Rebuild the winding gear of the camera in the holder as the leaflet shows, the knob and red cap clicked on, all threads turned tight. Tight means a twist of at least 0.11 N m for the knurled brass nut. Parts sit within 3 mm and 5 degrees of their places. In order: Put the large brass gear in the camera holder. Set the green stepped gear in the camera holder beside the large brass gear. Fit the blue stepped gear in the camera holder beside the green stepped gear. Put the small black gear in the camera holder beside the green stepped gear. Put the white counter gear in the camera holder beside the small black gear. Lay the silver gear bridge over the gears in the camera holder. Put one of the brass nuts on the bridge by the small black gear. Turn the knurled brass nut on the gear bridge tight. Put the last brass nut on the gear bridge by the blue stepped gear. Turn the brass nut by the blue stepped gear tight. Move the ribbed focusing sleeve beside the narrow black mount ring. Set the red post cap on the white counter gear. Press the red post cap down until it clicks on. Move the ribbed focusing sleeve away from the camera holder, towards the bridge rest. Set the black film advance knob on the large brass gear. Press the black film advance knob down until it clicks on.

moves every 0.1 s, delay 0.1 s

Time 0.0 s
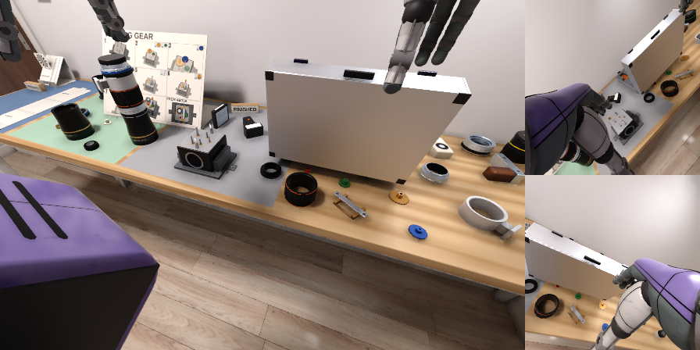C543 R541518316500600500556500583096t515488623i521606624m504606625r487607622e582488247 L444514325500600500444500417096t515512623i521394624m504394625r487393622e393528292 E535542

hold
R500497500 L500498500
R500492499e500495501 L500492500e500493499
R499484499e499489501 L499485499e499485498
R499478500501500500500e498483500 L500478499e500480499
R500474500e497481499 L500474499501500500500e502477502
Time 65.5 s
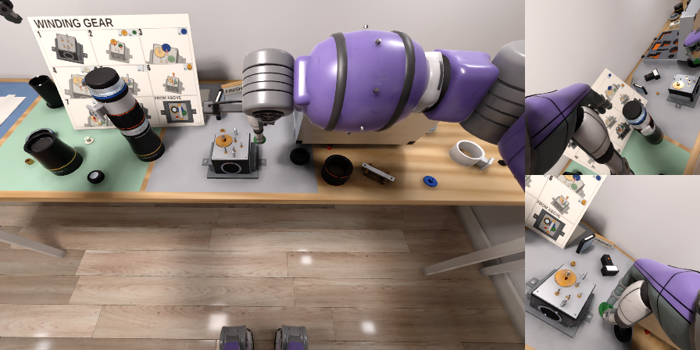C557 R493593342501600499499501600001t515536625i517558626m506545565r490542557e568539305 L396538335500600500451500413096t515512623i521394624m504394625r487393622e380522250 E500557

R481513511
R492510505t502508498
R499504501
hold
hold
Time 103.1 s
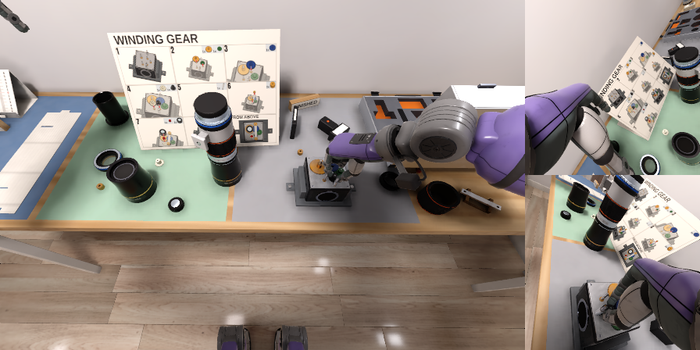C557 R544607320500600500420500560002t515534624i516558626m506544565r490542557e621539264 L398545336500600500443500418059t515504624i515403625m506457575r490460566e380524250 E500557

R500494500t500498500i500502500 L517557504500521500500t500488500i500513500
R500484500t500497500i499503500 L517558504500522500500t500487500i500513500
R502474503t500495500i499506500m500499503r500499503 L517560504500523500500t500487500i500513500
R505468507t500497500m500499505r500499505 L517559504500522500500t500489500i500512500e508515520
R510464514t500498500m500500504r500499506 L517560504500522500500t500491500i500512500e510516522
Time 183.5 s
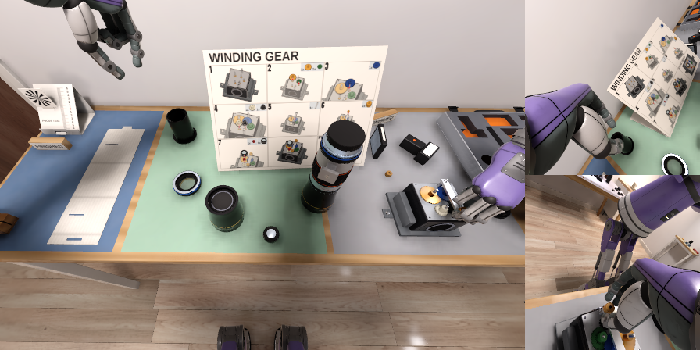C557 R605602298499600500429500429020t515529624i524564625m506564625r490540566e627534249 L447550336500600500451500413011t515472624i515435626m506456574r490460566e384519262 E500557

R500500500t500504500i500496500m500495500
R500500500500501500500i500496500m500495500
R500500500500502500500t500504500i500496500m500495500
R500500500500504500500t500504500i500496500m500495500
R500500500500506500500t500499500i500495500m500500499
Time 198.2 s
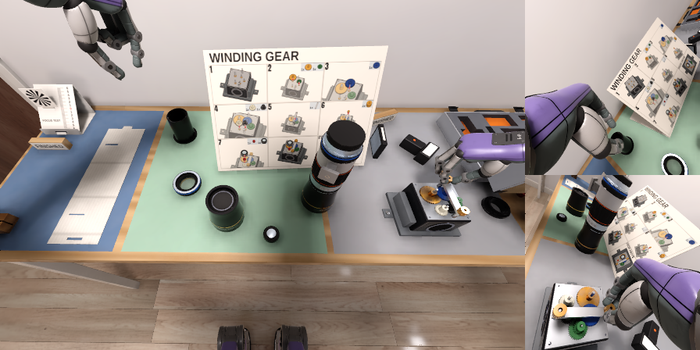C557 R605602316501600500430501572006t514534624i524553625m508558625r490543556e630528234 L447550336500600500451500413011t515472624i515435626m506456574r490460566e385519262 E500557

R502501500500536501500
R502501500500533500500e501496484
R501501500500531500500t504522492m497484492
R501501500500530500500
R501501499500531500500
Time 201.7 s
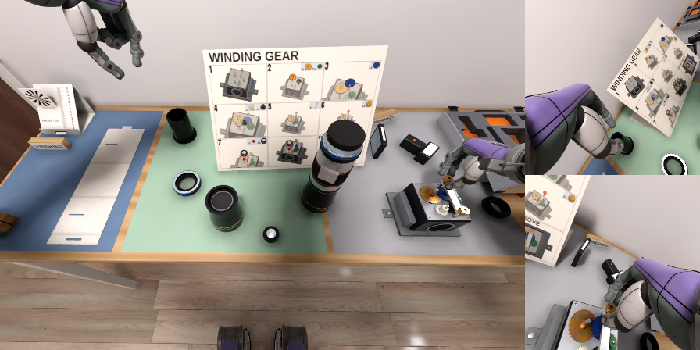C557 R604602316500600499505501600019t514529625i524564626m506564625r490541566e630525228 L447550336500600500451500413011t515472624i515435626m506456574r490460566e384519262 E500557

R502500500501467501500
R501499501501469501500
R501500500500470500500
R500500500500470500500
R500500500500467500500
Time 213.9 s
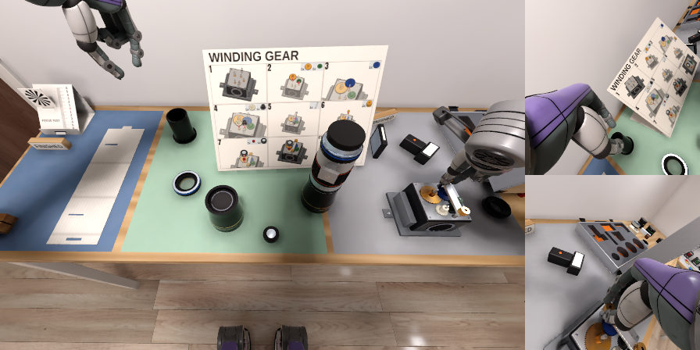C557 R605602316500600501600500510007t514534624i524556625m506556625r490543556e625538255 L447550336500600500451500413011t515472624i515435626m506456574r490460566e385519262 E500557

R500499501500536500500
R500499501500522500500
hold
hold
R500499501500498500500t504518493i498491496m499492496
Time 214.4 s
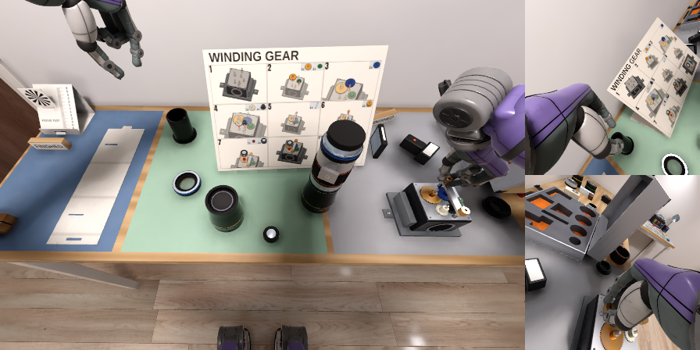C557 R605602316500600501597500474007t514535624i524556625m506556625r490543556e621541262 L447550336500600500451500413011t515472624i515435626m506456574r490460566e384519262 E500557

R500499501499495500500t502508498i499496499m500496499
R500499501499486500500t500499500i500501500m501500500
R501499501500475500500t500499500i500501500m500501500
R500500500500460501500t500499500i500502500m500502500
R500500500500448501500t500499500i500502500m500502500
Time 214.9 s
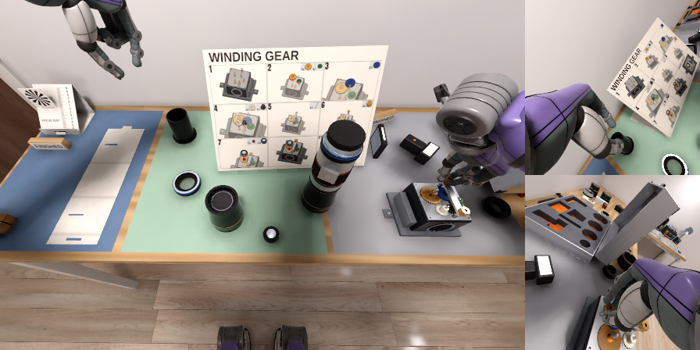C557 R605602317500600501600500502011t514532624i524558625m506558626r490543556e625538255 L447550336500600500451500413011t515472624i515435626m506456574r490460566e384519262 E500557

R500500499500444500500t500497499i500504500m500503499
R500500499500443500500m500503499
R499501499500442500500
R499500499500444501500t500500501i500502500m500503500r500498504
R500500499500452501500r500499505
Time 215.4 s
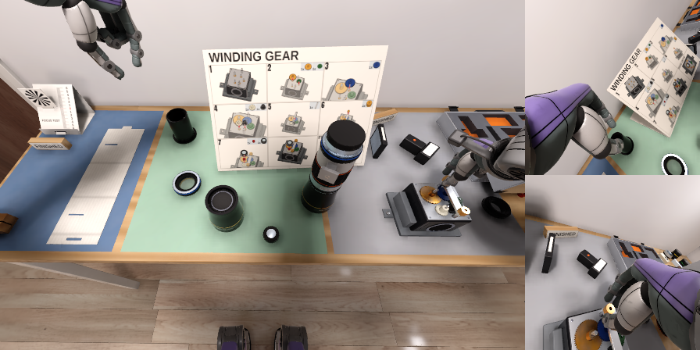C557 R605602316500600499539501592018t514529623i524562625m506562625r490542557e630526232 L447550336500600500451500413011t515472624i515435626m506456574r490460566e384519262 E500557

R501500499500462501500t501501501r500499506
R501500499500465501500r500499506
R501499500501468501500e500498494
R501500501501469500500m500500501r500499503
R500500501500470500500
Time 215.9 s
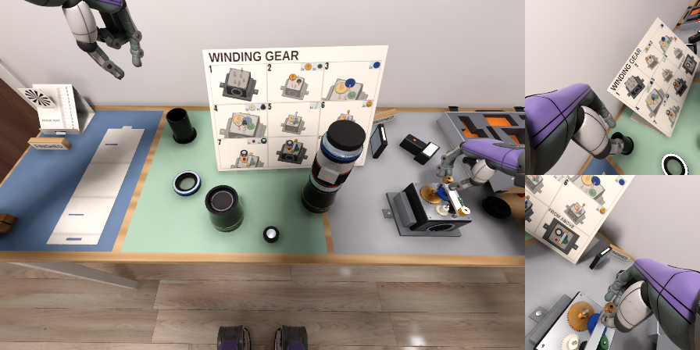C557 R605602317500600500476500597018t515530624i524563625m506564625r490540565e629523228 L447550336500600500451500413011t515472624i515435626m506456574r490460566e384519262 E500557

R500501500500470500500i500501500
R500500500500468500500
R500500500500463500500
R499500500500461501500
R499499500500455501500
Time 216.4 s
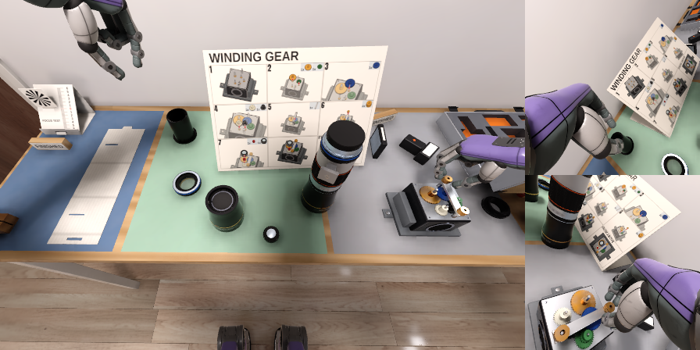C557 R605602316500600499423500564019t515530624i524564625m506564626r490540566e629528235 L447550336500600500451500413011t515472624i515435626m506456574r490460566e384519262 E500557

R499500500500447500500
R500500501500443500500
R500500501500443500500
R500500500500443499500
R500501500500443499500e482510543
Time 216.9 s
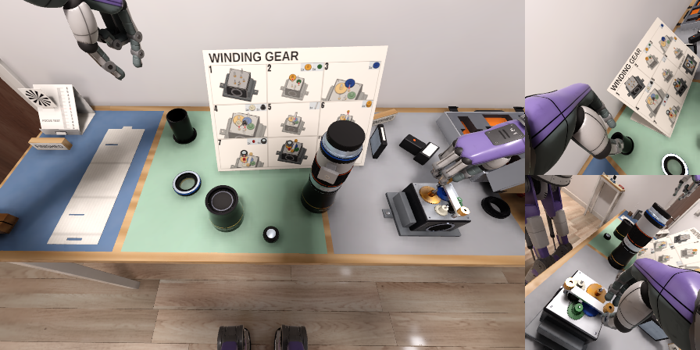C557 R605602316499600500406499467019t515530624i524564625m506564626r490540566e624539258 L447550336500600500451500413011t515472624i515435626m506456574r490460566e384519262 E500557

R500501500500443498500
R501500501500444498500
R501500500499452498500
R501500500499465498500
R501500500500480499500
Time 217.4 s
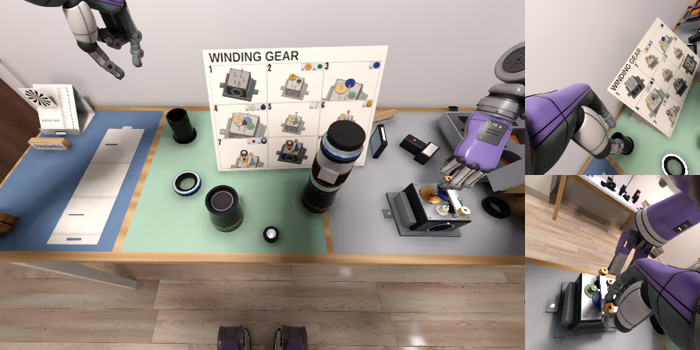C557 R605602316500600500468500405019t515530624i524564625m506564626r490540566e616541271 L447550336500600500451500413011t515472624i515435626m506456574r490460566e384519262 E500557

R500500500500492499500
hold
hold
R500500501500501500500t500502500m500498500
R500500500500502500500t500505500i500496501m500494500
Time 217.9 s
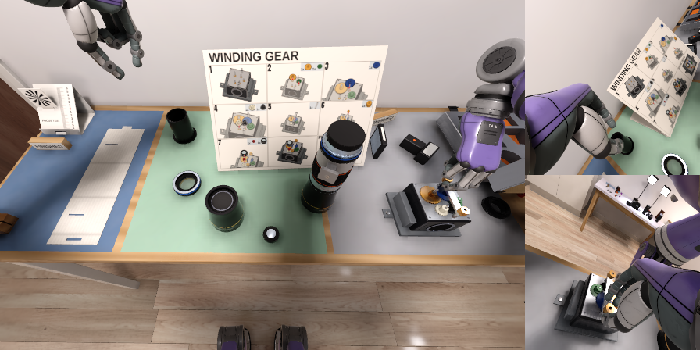C557 R605602316501600500475500403019t515530624i524564625m506564626r490540566e616541272 L447550336500600500451500413011t515472624i515435626m506456574r490460566e384519262 E500557

R500500500500504500500t500505500
R501501500500506500500t500505500i500495500m500494500
R501501500500514500500t500499500i500493500m500494500e503496496
R500500499500525500500i500494499m500499499
R500500500500539500500t500502499i499497499m500497498
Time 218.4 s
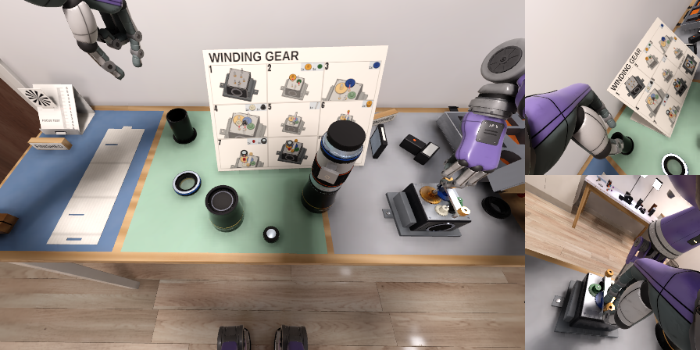C557 R605602316500600499459500409010t515533625i524558626m506558627r490540566e617540270 L447550336500600500451500413011t515472624i515435626m506456574r490460566e385519262 E500557

R501501500501550500500t501513497i499497499m500494497r500500499
R501500500501556500500t502520494i498495498m499490496r500500497
R500500500500557500500t504525491i498490496m499486494
R500500500500557501500r500500497
R500500500501556501500t503523491r500500497
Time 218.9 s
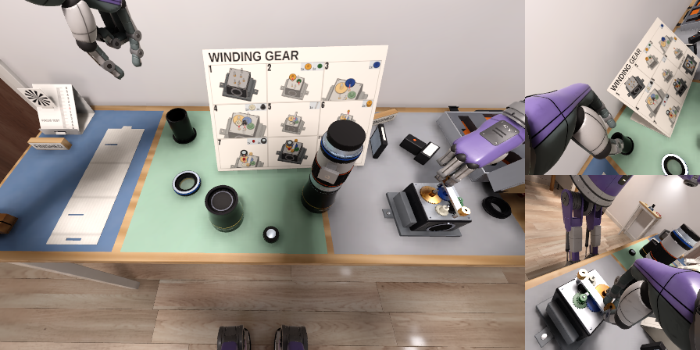C557 R605602316501600499402501482006t515535624i524556625m506557626r490540563e626537252 L447550336500600500451500413011t515472624i515435626m506456574r490460566e384519262 E500557

R500500500501556500500
R500500500501556500500r500500497
R500500500501548500500
R501500500500540500500i498492497m498484492r500501497
R500500500500537500500e501488480
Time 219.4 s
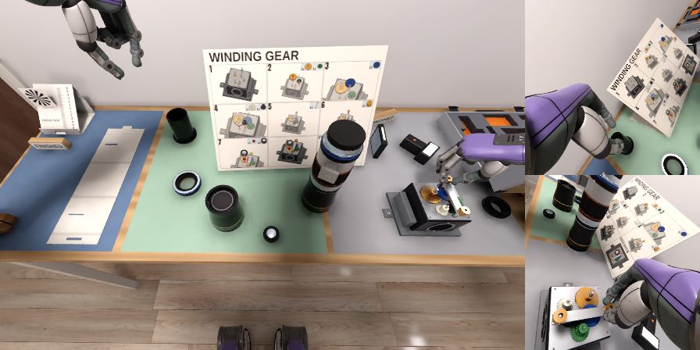C557 R605602316500600499435501576006t514536624i525555625m507558626r490540558e630525232 L447550336500600500451500413011t515472624i515435626m506456574r490460566e384519262 E500557

R500500500501533500500
R500500500501530500500i497491496m499486493r500501499
R500500500500529500500
R500500500500529500500
R500500500500531500500t504523491r500501499
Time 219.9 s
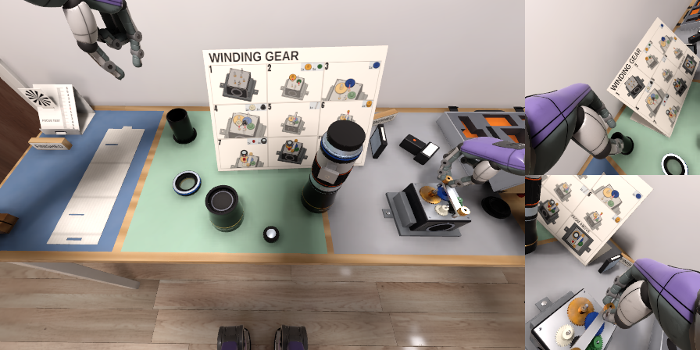C557 R605602316500600500487500599006t515536624i524556625m507558626r490542556e629522228 L447550336500600500451500413011t515472624i515435626m506456574r490460566e384519262 E500557

R500500500500534500500
R500500501500537500500
R500500501500542500500
R500500501500551500500t504522491i498492497
R501500501500557500500t504520492i498494497m497486493
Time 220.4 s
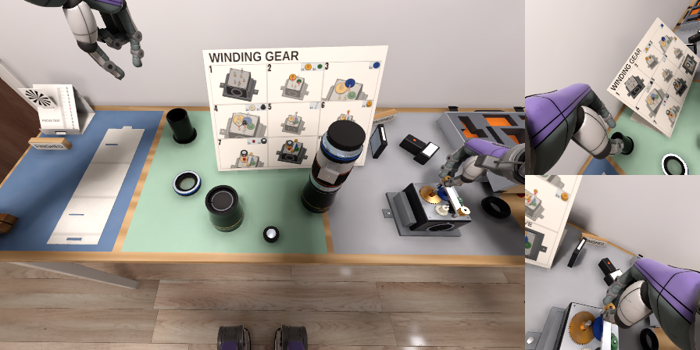C557 R605602316500600500559500581006t515535624i524555625m508558626r490543556e629529236 L447550336500600500451500413011t515472624i515435626m506456574r490460566e384519262 E500557

R501500501500556500500t504519493i498494498
R501500501500558500500t504522491i498492497m498486493e488525548
R501499500500556500500t503524491i498491497
R501499500499548500500m500488494
R501499500499537500500
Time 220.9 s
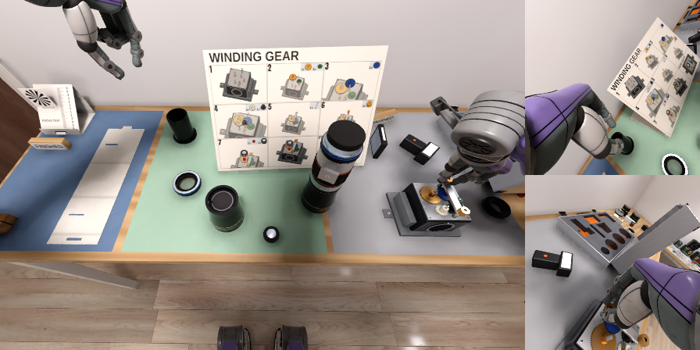C557 R605602316500600501600500493006t517535625i524556625m505556625r490543556e623541258 L447550336500600500451500413011t515472624i515435626m506456574r490460566e384519262 E500557

R500499500499522500500t501524490
hold
R501500500500502500500t501523491
Rt500517494i498494498m500491496
hold
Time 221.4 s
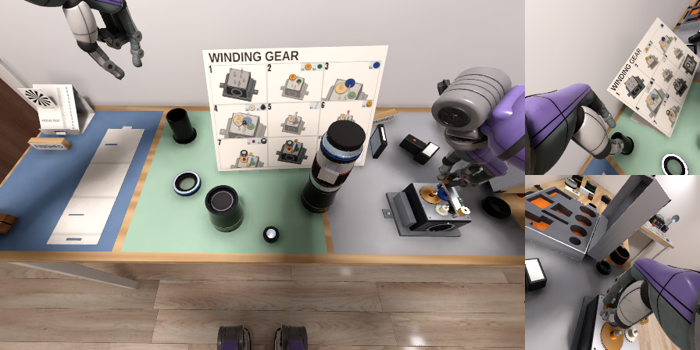C557 R605602317501600501596500474006t516535625i524556625m505556626r490543556e621543262 L447550336500600500451500413011t515472624i515435626m506456574r490460566e384519262 E500557

R501500500500498501500t500508498i499497499m500496498
R501500500500496501500t501500500i501500500m500500499
R500500500500489500500t501499500i500501500m500501500
R500500500499479500500i500502500m500502500
R500500500500465500500t500499500i500502500m500502500
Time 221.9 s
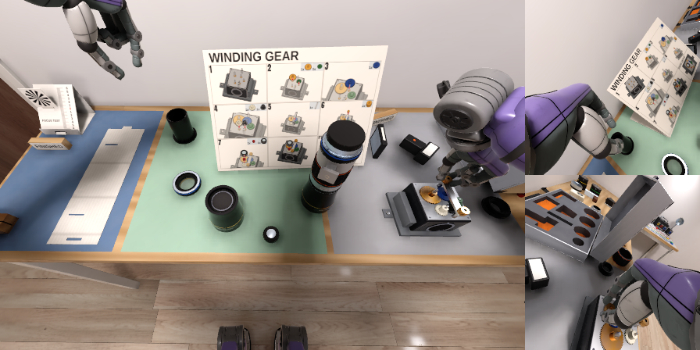C557 R605602317500600500600500491010t516532625i524558626m505558626r490543556e623542259 L447550336500600500451500413011t515472624i515435626m506456574r490460566e384519262 E500557

R500500500500452500500t500497500i500504500m500504500
R500500499500444500500t499496499i500505500m500506500r500498504
R500500499500443501500m501505500r500497506
R500500499500442501500t499499500i500503500m501502500r500498508
R499500499500442501500t499501500
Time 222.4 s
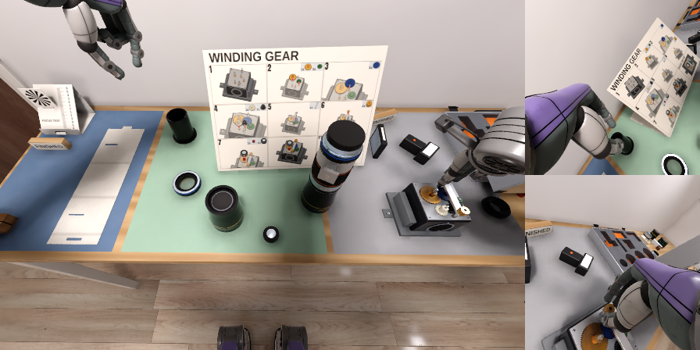C557 R605602317500600500571500571020t516529624i524563625m506564626r490540560e629529237 L447550336500600500451500413011t515472624i515435626m506456574r490460566e384519262 E500557

R499500499501449501500r500500504
R500499499501460501500
R501500500500466501500i499500500e500494488
R501500501500468501500
R501499501501470500500
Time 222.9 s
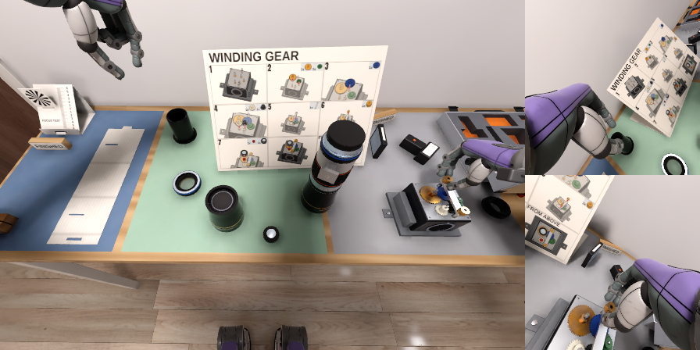C557 R605602316500600499496501600019t515530624i524564625m506564626r490540566e630523228 L447550336500600500451500413011t515472624i515435626m506456574r490460566e384519262 E500557

R501500500500471500500
R501500500500471500500
R500500500500470500500
R499500501500466500500
R499500501500461501500
